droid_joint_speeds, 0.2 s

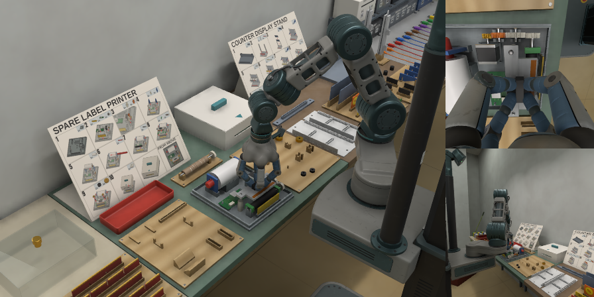R joints 58 -108 22 116 0 42 -82, 370 126 82, 0 0 -100, -66 75 0, 19, tips 0 -19 156, 19 0 156, 0 19 156, -19 0 156. Torso joints 578. Base. Camera -374 1217 1130, 51 -64 -58, -77 -64 2

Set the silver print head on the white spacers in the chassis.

[-0.01, 0.00, 0.06, 0.02, 0.00, -0.08, 0.00, 0.97, 0.000, 0.000, 0.000, 0.000, 0.000, 0.000, 0.000, 0.000, 0.000, 0.000, 0.000, 0.000, 0.000, 0.000, 0.000, 0.00]
